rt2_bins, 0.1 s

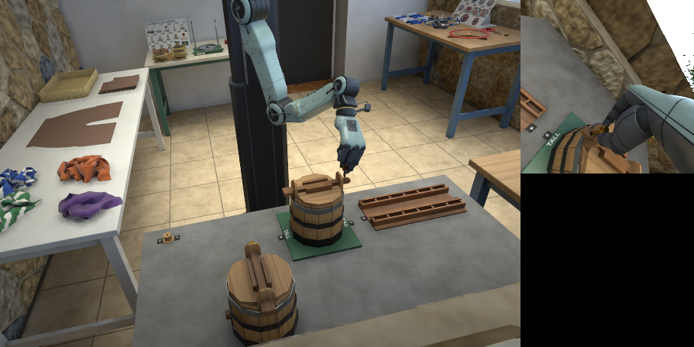R 534 267 259, 5 -25 -97, 99 16 0, 4, tips 19 39 148, 21 71 150, 8 54 76, -13 51 68. Base. Camera 1534 -12 935, -83 -1 -56, 5 100 -8

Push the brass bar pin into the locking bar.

0 128 128 126 129 127 127 255 128 128 128 128 128 128 128 128 128 128 128 128 128 128 128
